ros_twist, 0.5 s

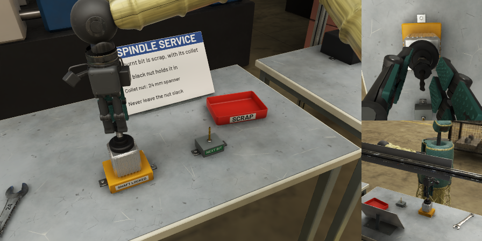R 704 -102 187, 0 0 -100, 75 -67 0, 36. Base. Camera 203 180 568, 58 -58 -58, -73 -68 -5

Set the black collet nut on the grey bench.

twist: {linear: {x: 0.001, y: 0.001, z: 0.001}, angular: {x: 0.01, y: 0.01, z: -0.73}}
gripper: {position: 0.036}
cmd_vel: {linear: {x: 0.000, y: 0.000}, angular: {z: 0.000}}
